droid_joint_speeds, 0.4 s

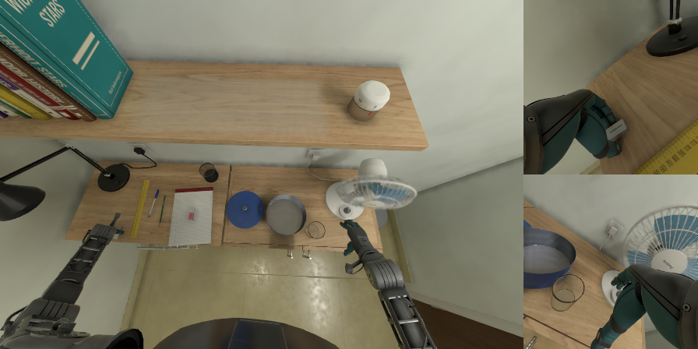R joints -51 29 8 128 14 -42 18, 274 -335 176, -1 0 -100, 100 0 -1, 96, tips 15 -12 123, 21 106 124, 4 106 125, -13 107 122. L joints -17 47 -4 54 12 -40 96, 217 744 17, -1 0 -100, -2 -100 0, 38, tips 15 -20 124, 24 -73 125, 6 -74 126, -10 -40 66. Torso joints 607. Base. Head 5 68. Camera 217 5 946, 37 3 -93, 9 -100 0

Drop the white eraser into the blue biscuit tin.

[0.00, 0.00, 0.01, 0.00, 0.00, 0.00, 0.00, 0.00, 0.000, 0.000, 0.000, 0.000, 0.000, 0.000, 0.000, 0.000, 0.000, 0.000, 0.000, 0.000, 0.03, -0.02, -0.01, -0.04, -0.02, 0.02, 0.00, 0.60, 0.000, 0.000, 0.000, 0.000, 0.000, 0.000, 0.000, 0.000, 0.000, 0.000, 0.000, 0.000, -0.001, 0.000, 0.000, 0.000, 0.00, 0.00]
